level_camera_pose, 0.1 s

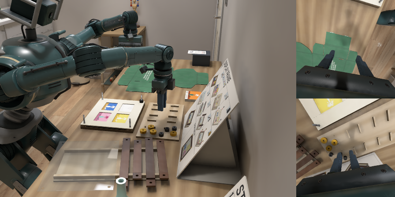R 53 495 1059, 0 100 0, 36 0 93, 23. L -85 433 1473, 0 100 0, -99 0 17, 67. Base. Camera 588, 0 40 92, 100 0 0
R513624515500600500536500593023 L479608618500600500401500517067 B500500500

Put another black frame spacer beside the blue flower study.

R517627506500600500538500592023
